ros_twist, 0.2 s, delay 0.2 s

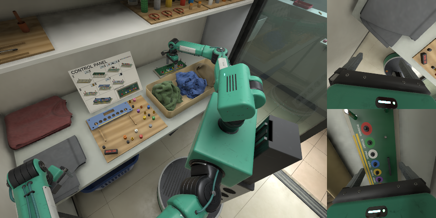R 541 -704 889, -1 0 -100, 84 -54 -1, 103. L 584 442 1022, 1 0 -100, 0 -100 0, 110. Base. Camera 180 417 1752, 20 -59 -78, -91 -40 6

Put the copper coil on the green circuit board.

right_twist: {linear: {x: 0.061, y: 0.165, z: 0.110}, angular: {x: 0.00, y: -0.01, z: 0.00}}
right_gripper: {position: 0.084}
left_twist: {linear: {x: 0.000, y: 0.000, z: 0.000}, angular: {x: 0.00, y: 0.00, z: 0.00}}
left_gripper: {position: 0.110}
cmd_vel: {linear: {x: 0.000, y: 0.000}, angular: {z: 0.00}}
